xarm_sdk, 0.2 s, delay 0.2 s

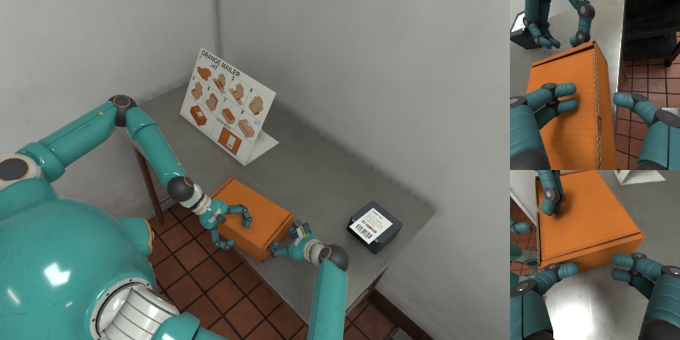R 467 -253 73, 20 74 -64, 97 -24 3, 43, tips 0 -31 130, 12 29 130, -12 29 131. L 395 -152 74, 31 -65 -70, -90 3 -43, 47, tips 0 33 130, 12 -32 131, -12 -31 130. Base. Camera -9 -522 972, 52 42 -74, 64 -77 2
right.set_servo_cartesian([466.9, -253.2, 72.8, 177.3, -50.3, 78.4])
right.set_gripper_position(287)
right.move_thumb(0.0, -30.6, 129.6)
right.move_index(11.5, 29.2, 130.3)
right.move_middle(-11.5, 28.9, 130.7)
left.set_servo_cartesian([395.4, -152.2, 73.6, -148.3, -35.1, -111.7])
left.set_gripper_position(317)
left.move_thumb(0.0, 32.7, 129.5)
left.move_index(11.5, -31.6, 130.6)
left.move_middle(-11.5, -31.1, 130.2)
base.move(0.0, 0.0, 0.0)

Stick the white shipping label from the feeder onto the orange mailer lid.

right.set_servo_cartesian([474.6, -283.2, 102.6, 171.7, -47.9, 81.7])
right.set_gripper_position(172)
right.move_thumb(0.0, -22.8, 129.7)
right.move_index(11.5, 19.5, 130.2)
right.move_middle(-11.5, 19.1, 130.7)
left.set_servo_cartesian([418.6, -148.3, 120.8, -149.2, -31.1, -111.2])
left.set_gripper_position(321)
left.move_thumb(0.0, 32.8, 129.4)
left.move_index(11.5, -31.9, 130.7)
left.move_middle(-11.5, -32.1, 131.0)
